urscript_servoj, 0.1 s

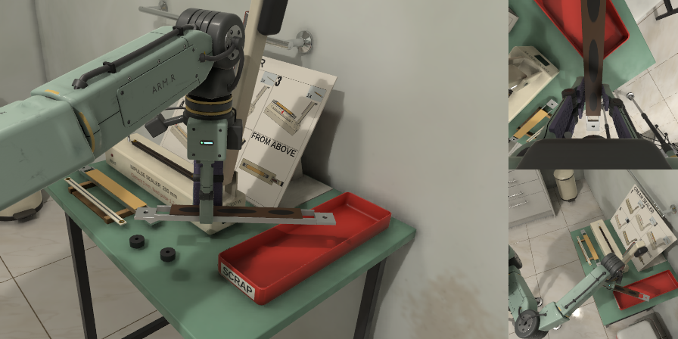R joints 104 100 -78 96 102 -101 59, 521 -416 129, 0 1 -100, -90 -43 0, 27. Torso joints 531. Base. Camera 11 -690 477, 83 33 -44, 39 -92 5
servoj([1.8139, 1.7429, -1.3542, 1.6816, 1.7794, -1.7667, 1.0361])
rq_move(197)
set_torso([0.531])
set_base([0.000, 0.000, 0.0000])

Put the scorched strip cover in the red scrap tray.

servoj([1.7745, 1.7109, -1.3860, 1.5271, 1.7040, -1.7582, 0.6883])
rq_move(252)
set_torso([0.533])
